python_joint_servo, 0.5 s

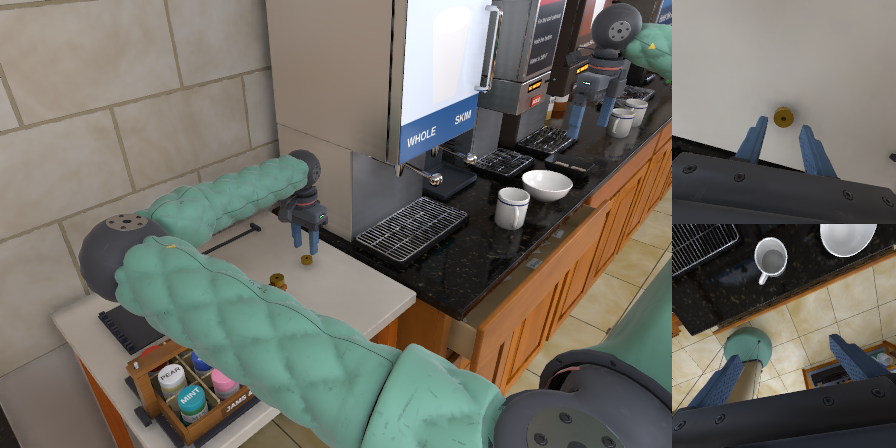R joints 149 89 -121 123 -73 112 -143, 508 -538 329, 0 0 -100, 0 -100 0, 110. L joints 95 26 -103 90 95 -80 -10, 837 21 53, 0 0 -100, 96 29 0, 41. Torso joints 681. Base. Camera 6 503 717, 70 -48 -53, -58 -82 -2
right.servo_j([2.598, 1.545, -2.114, 2.143, -1.281, 1.956, -2.494])
right.gripper.move(0.110)
left.servo_j([1.666, 0.451, -1.792, 1.567, 1.651, -1.388, -0.178])
left.gripper.move(0.041)
torso.move(0.681)
base.move(0.000, 0.000, 0.000)

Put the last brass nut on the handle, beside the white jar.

right.servo_j([2.600, 1.541, -2.112, 2.138, -1.276, 1.959, -2.494])
left.servo_j([1.659, 0.450, -1.799, 1.565, 1.647, -1.373, -0.177])
torso.move(0.677)
